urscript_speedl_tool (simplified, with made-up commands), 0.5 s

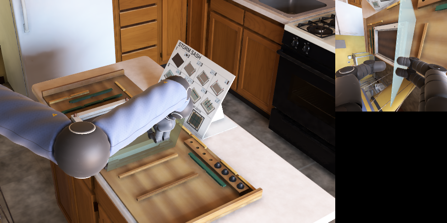R -57 925 1352, -40 67 63, 35 74 -57, 24, tips 0 -24 158, 15 22 160, -15 22 161. Base. Camera 1150, 0 54 84, 100 -1 0

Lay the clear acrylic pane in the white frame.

speedl(in_tool([0.001, -0.043, 0.058, -0.67, 0.01, -0.01]), a=5)
rq_move(216)
set_thumb([0.000, 0.000, 0.000])
set_index([0.000, 0.000, 0.000])
set_middle([0.000, 0.003, -0.001])
set_base([0.000, 0.000, 0.000])
